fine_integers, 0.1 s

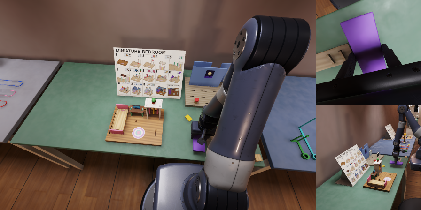R 332 -22 64, -1 0 -100, 3 100 0, 58. Base. Head 5 55. Camera 13 160 787, 57 5 -82, 10 -100 0
33169,-2196,6439,-417,-31327,21,5814,0,0,0,952,9636

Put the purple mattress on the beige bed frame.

33262,-1733,6671,-418,-31349,11,4868,15,3,0,951,9633
